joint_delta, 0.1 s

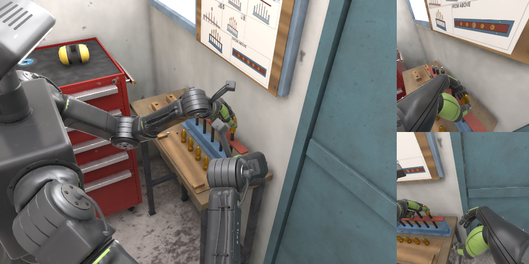R joints 40 52 -31 127 53 -68 80, 476 -137 239, 12 67 -74, 98 -18 0, 40, tips 15 19 124, 24 75 125, 6 74 125, -10 40 66, -22 39 60. L joints 47 0 -39 96 -17 -108 105, 594 64 207, 55 -24 -80, -41 -91 -1, 15, tips 19 -32 124, 24 -63 125, 7 -62 124, -10 -43 56, -22 -41 51. Torso joints 429. Base. Camera 78 -614 818, 39 69 -61, 87 -49 1

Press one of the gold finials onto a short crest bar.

R500500500499500500499501t500500500i500500500m500500500r500500500l500500500 L497500499501499502501485t500484494i499508498m500507497r500500500l500500500 B500500500
